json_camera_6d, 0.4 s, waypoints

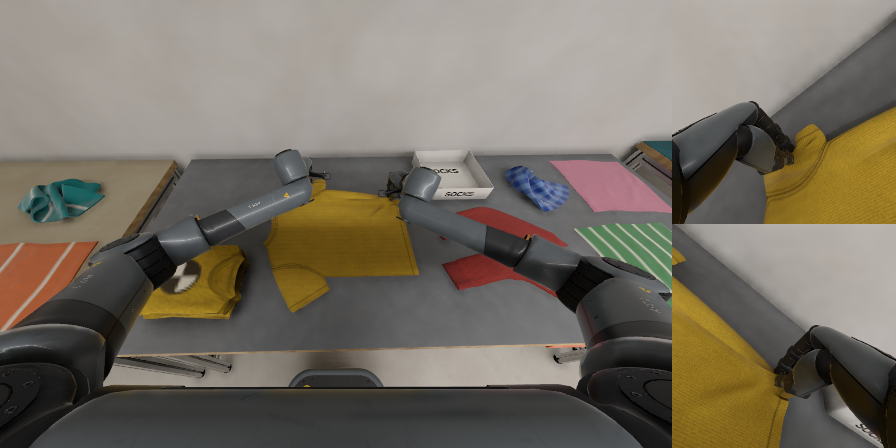R 189 -95 760, 0 48 88, -1 -88 48, 0, tips 16 40 123, 24 51 125, 6 49 126, -13 48 121. L -97 -142 766, 0 46 89, 2 89 -46, 0, tips 16 -37 124, 24 -51 125, 6 -49 125, -13 -48 121. Base. Head 0 52. Camera 1377, 0 -62 -79
{"right": {"position": [0.189, -0.095, 0.760], "rotation": [-1.000, 0.006, -0.003, -0.007, -0.878, 0.478], "gripper": 0.000, "thumb": [0.016, 0.040, 0.123], "index": [0.024, 0.051, 0.125], "middle": [0.006, 0.049, 0.126], "ring": [-0.013, 0.048, 0.121]}, "left": {"position": [-0.097, -0.142, 0.766], "rotation": [1.000, -0.019, 0.008, 0.020, 0.886, -0.464], "gripper": 0.000, "thumb": [0.016, -0.037, 0.124], "index": [0.024, -0.051, 0.125], "middle": [0.006, -0.049, 0.125], "ring": [-0.013, -0.048, 0.121]}, "base": [0.000, 0.000, 0.000], "head": [-0.002, 0.908]}

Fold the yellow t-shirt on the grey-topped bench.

{"right": {"position": [0.189, -0.095, 0.756], "rotation": [-1.000, 0.006, -0.003, -0.007, -0.890, 0.455], "gripper": 0.000, "thumb": [0.023, 0.075, 0.104], "index": [0.022, 0.030, 0.114], "middle": [0.006, 0.036, 0.118], "ring": [-0.012, 0.048, 0.121]}, "left": {"position": [-0.097, -0.143, 0.756], "rotation": [1.000, -0.019, 0.008, 0.020, 0.894, -0.448], "gripper": 0.000, "thumb": [0.022, -0.076, 0.103], "index": [0.022, -0.027, 0.113], "middle": [0.006, -0.036, 0.118], "ring": [-0.013, -0.048, 0.120]}, "base": [0.000, 0.000, 0.000], "head": [0.000, 0.908]}
